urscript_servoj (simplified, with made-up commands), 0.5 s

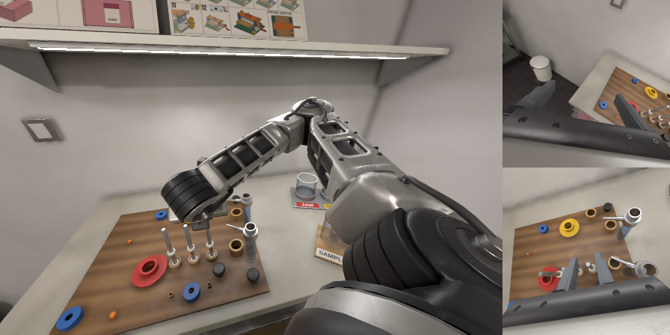R joints 107 48 -110 135 -121 97 121, 411 -228 1057, 53 -36 -77, -56 -83 0, 30. L joints 131 81 -118 139 -123 56 59, 450 247 1169, 82 -17 -54, -20 -98 1, 110. Torso joints 471. Base. Head -48 29. Camera 101 -67 1371, 59 -65 -48, -74 -67 0
right: servoj([1.8755, 0.8379, -1.9246, 2.3612, -2.1148, 1.6976, 2.1142])
right: rq_move(185)
left: servoj([2.2796, 1.4089, -2.0581, 2.4226, -2.1421, 0.9765, 1.0349])
left: rq_move(0)
set_torso([0.471])
set_base([0.000, 0.000, 0.0000])
set_head([-0.8336, 0.4998])

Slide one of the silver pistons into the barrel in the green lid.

right: servoj([1.8226, 0.8152, -1.9926, 2.3493, -2.2023, 1.6615, 2.1654])
set_base([0.000, 0.000, 0.0005])
